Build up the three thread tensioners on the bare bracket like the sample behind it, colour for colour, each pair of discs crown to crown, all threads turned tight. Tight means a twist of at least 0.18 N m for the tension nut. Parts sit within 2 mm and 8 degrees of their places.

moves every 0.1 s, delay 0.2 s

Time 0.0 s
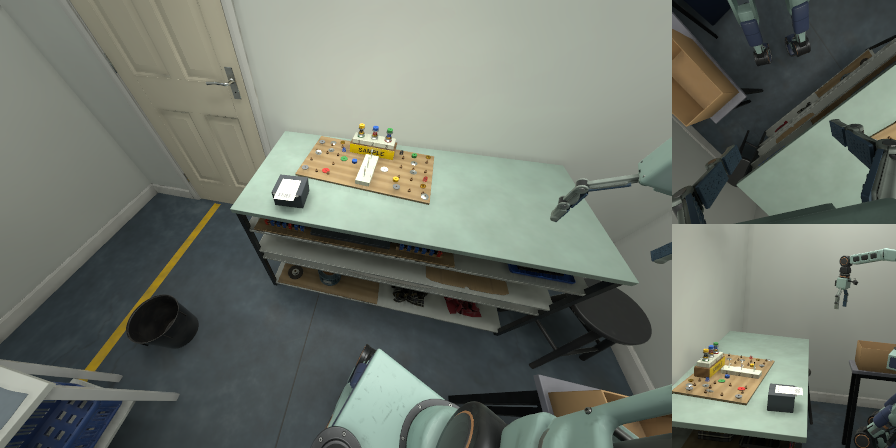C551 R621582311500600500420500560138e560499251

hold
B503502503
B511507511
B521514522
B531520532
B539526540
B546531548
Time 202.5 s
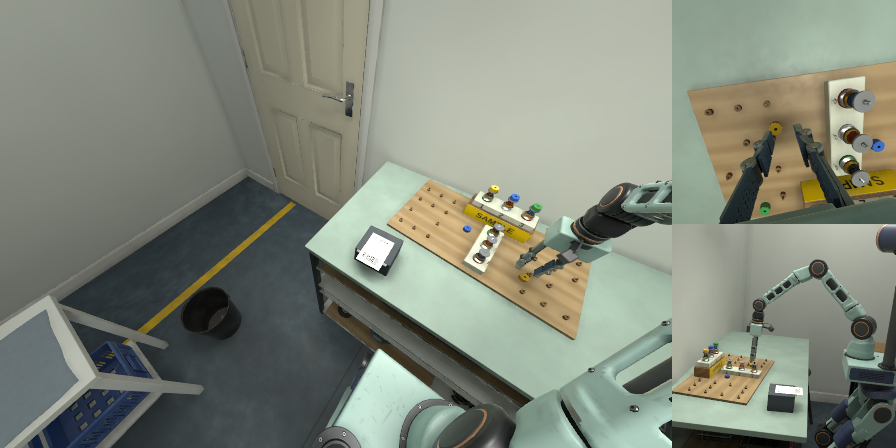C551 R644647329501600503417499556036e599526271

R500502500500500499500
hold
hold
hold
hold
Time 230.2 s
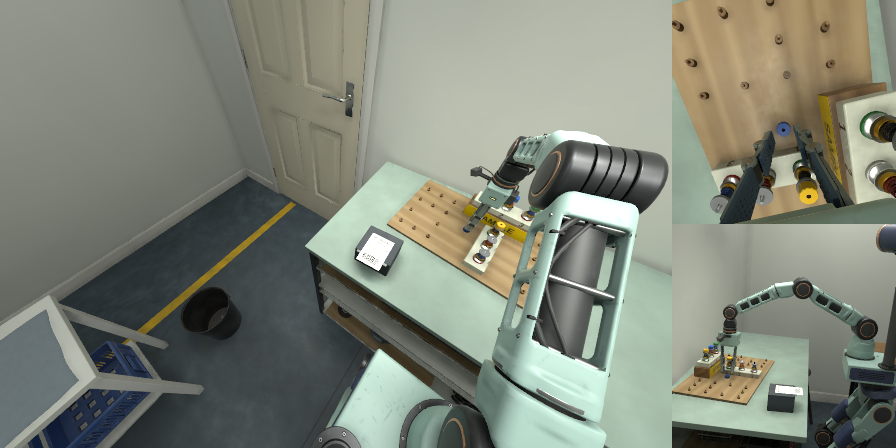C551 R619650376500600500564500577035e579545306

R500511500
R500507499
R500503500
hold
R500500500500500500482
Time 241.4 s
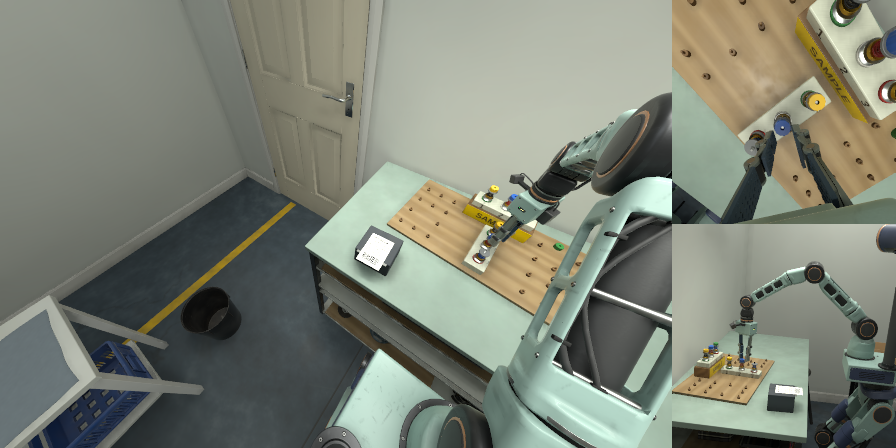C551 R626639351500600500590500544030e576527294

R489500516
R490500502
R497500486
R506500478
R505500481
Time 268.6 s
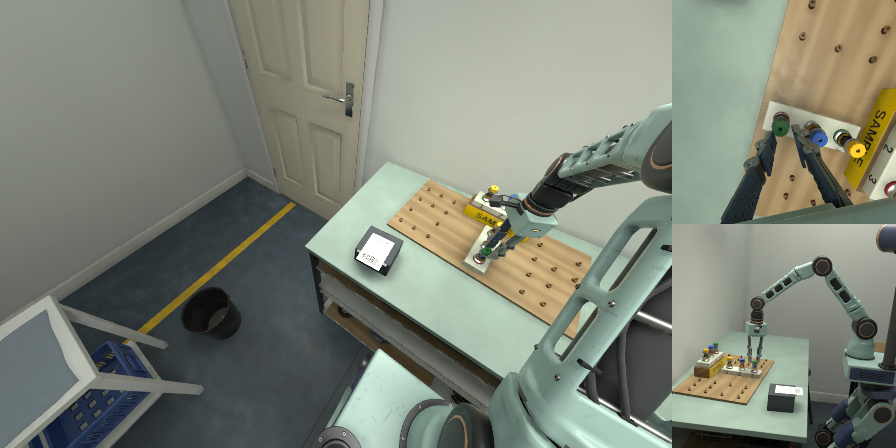C551 R617639342500600499517501599031e575519286

R493500494
R510500490
R522499493
R519500500
R508500508
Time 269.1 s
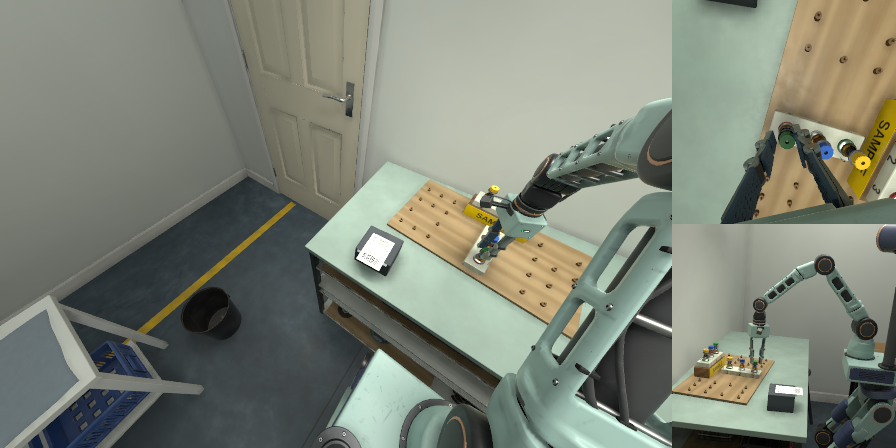C551 R613639341500600500517500599031e572517284

R489500511
R478500508
R480500502
R492499494
R509500490
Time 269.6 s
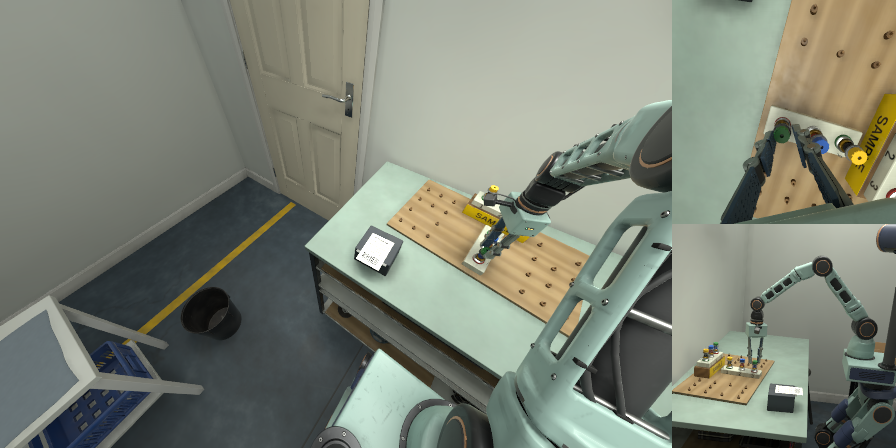C551 R613640343500600499517501599031e573519286

R522500493
R519500500
R508500508
R490500511e499502503
R478500508
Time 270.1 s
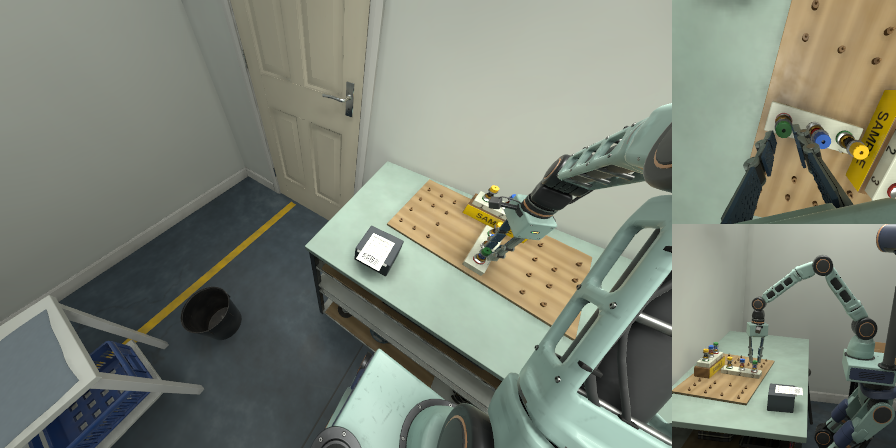C551 R617640341500600500517500599030e574518285

R480500502
R491500494
R509500490
R522499493
R521500500
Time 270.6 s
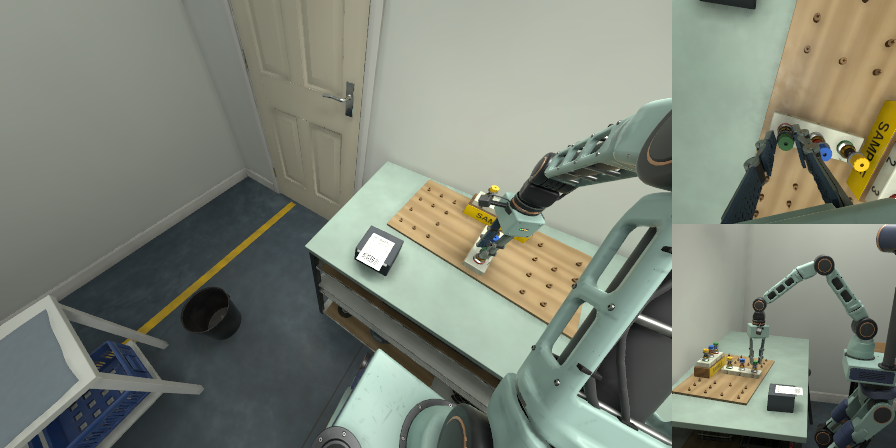C551 R611640341500600499517501599030e572517284

R509501508
R490500511
R478500508
R480499501
R490500494
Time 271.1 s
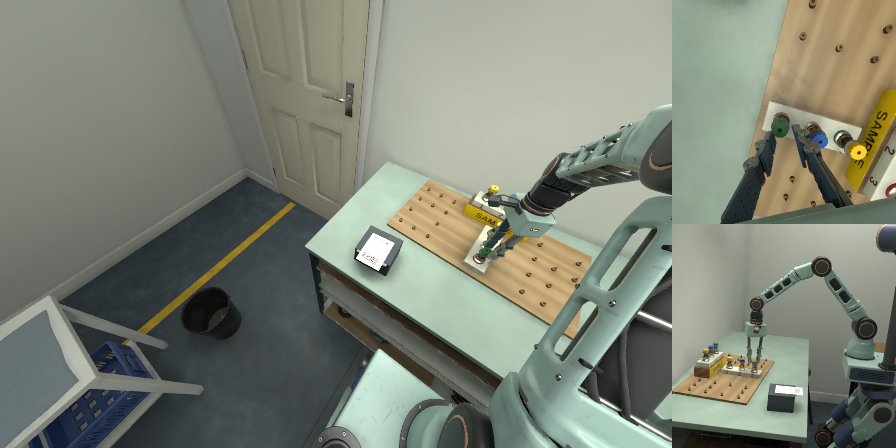C551 R616640342500600499517501599031e574519286

R509500490
R522500494
R520501500
R510501508
R496500510
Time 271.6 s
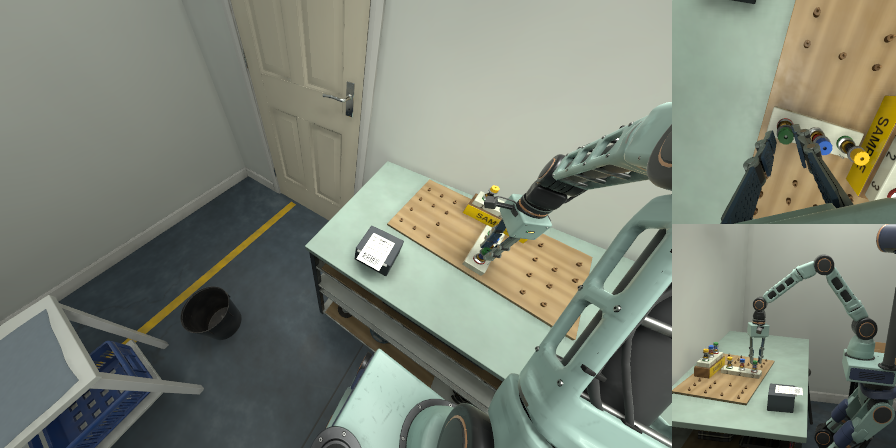C551 R615639340500600500516500599030e574517284

R489500507
R490499503
R493499500
R497500499
hold
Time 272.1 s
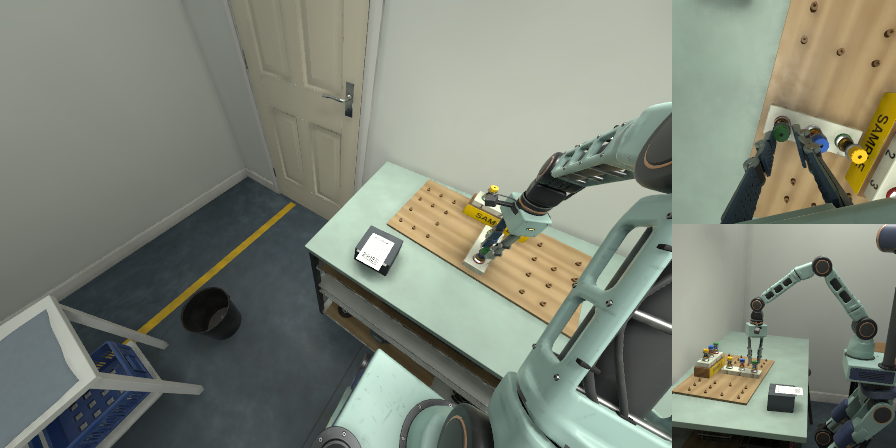C551 R615640342500600499517501599030e574519286

hold
R500500500500500500482
hold
hold
R500499501
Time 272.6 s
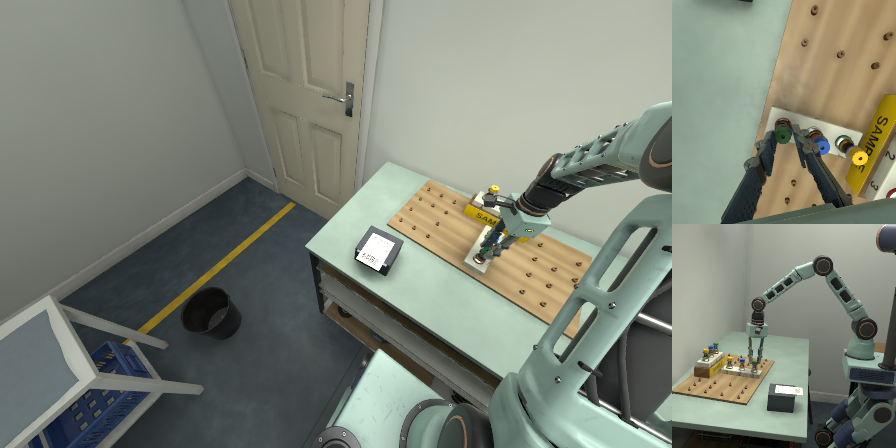C551 R614640342500600499517500599027e574518285

R500499501500502500500
R500499501500509500500
R500499501501517500500
R500499501501522500500
R500499501500521500500
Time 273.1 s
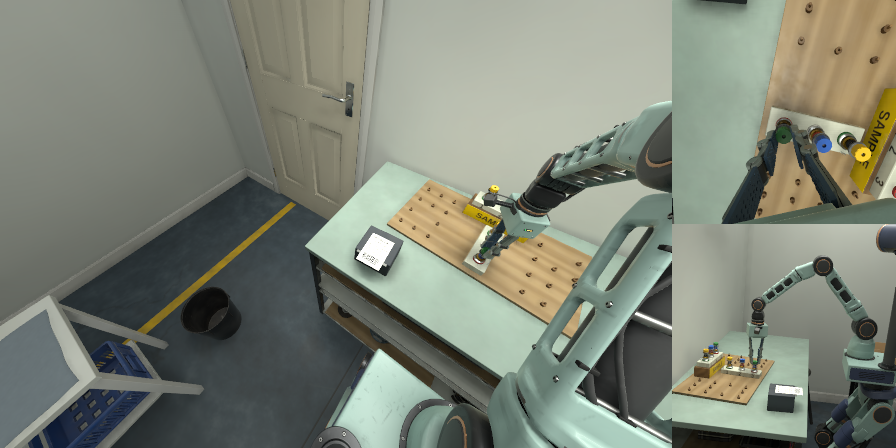C551 R614640341500600499525501597024e573518285

R500499501500514500500
hold
hold
R500499501500501499511
hold
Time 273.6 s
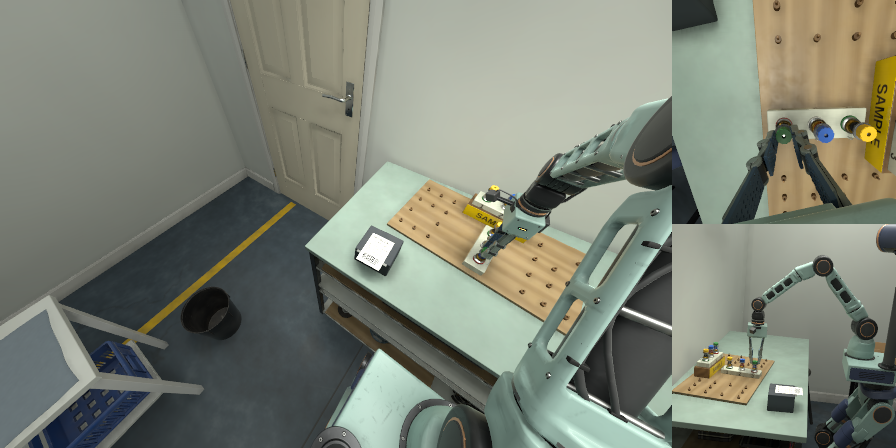C551 R614640341500600500547501588024e571518286

hold
hold
hold
hold
R500491500
R499481499500499500500
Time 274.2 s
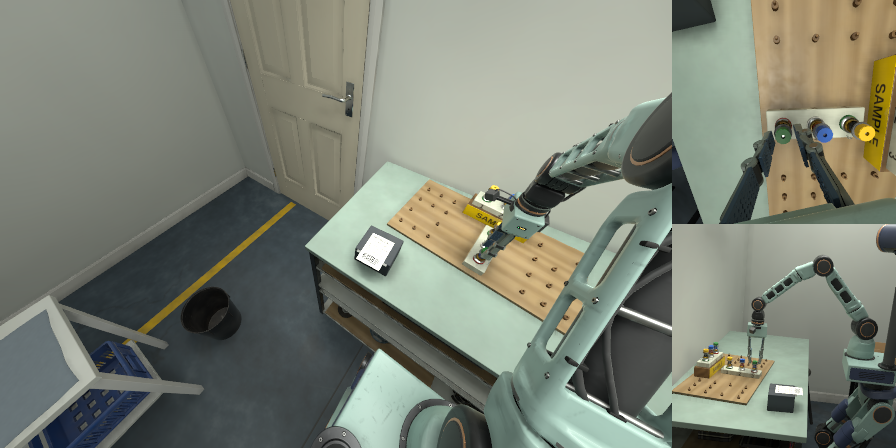C551 R614640342501600500548500588036e571518286

R495473492500494499500
R491470486499488498535
R488471482499485497500
R488475482499485497500
R488478482499485497500
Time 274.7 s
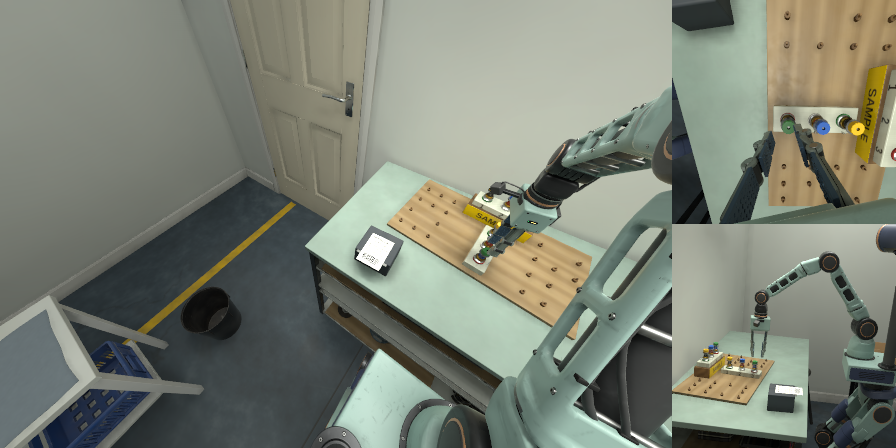C551 R612629338502600500540500592036e567512280

R488480483498485497500
R489483485498487498500
R491488488499490498500
R494495491499493499500
R497499495499495499500
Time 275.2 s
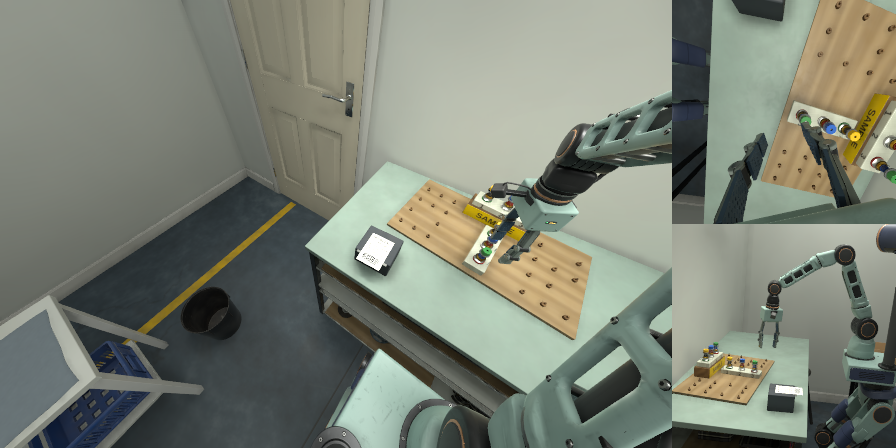C551 R606617329508600500513499599068e559503266

R499501498
hold
hold
hold
hold
